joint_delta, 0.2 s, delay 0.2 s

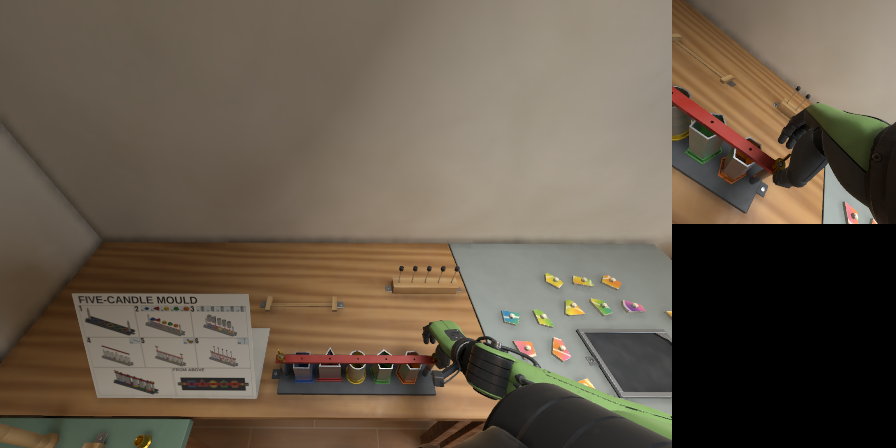R joints -46 55 125 -49 68, 289 -354 922, 1 -1 -100, 95 -31 2, 41, tips 10 18 124, 24 74 125, 6 74 126, -10 40 66. Torso joints 853. Base. Camera 126 -32 1612, 67 -27 -69, -37 -93 0

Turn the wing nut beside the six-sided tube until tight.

R540468479522501491t507498500i500500500m500500500r500500500 B500500500
